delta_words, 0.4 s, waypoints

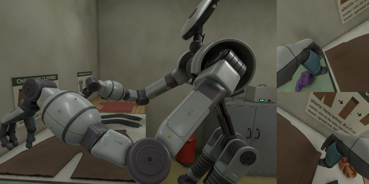R -420 346 1013, 0 100 0, -100 0 6, 41, tips 22 26 153, 30 87 154, 6 89 154. L -461 313 572, 0 100 0, 100 0 -5, 42, tips 22 -26 153, 30 -88 155, 6 -89 154. Base. Camera 1291, 0 16 99, 100 -2 0

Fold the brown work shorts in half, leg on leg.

R left 16 down 24 near 1 tipaway 0 close 1t500501500i500502500m500499500 L left 53 down 38 away 15 tipleft 1 close 2t500499500i500500500m500501500 B500500500
